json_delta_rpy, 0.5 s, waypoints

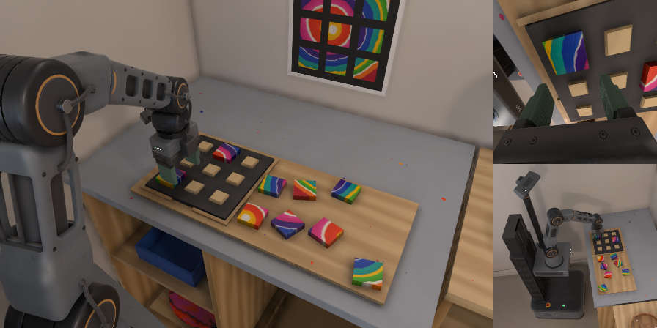R 422 156 76, 0 0 -100, 100 10 0, 66. Base. Camera 23 -393 636, 57 51 -65, 63 -77 -5

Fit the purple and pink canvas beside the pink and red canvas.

{"arm": {"position": {"x": 34.5, "y": -201.7, "z": -1.3}, "rotation": {"roll": -0.1, "pitch": 0.2, "yaw": -15.2}}}
